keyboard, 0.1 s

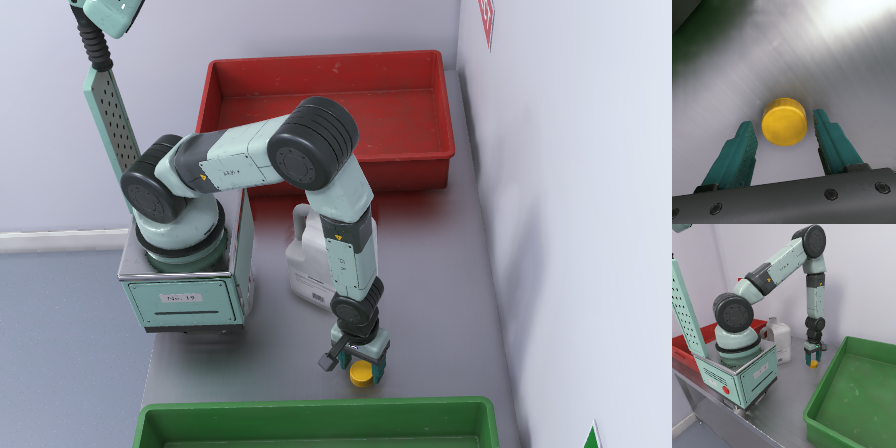R -24 1234 749, 0 100 0, -88 0 48, 58. Camera 1267, -4 74 67, 100 6 0

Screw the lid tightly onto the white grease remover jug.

> f4 x3
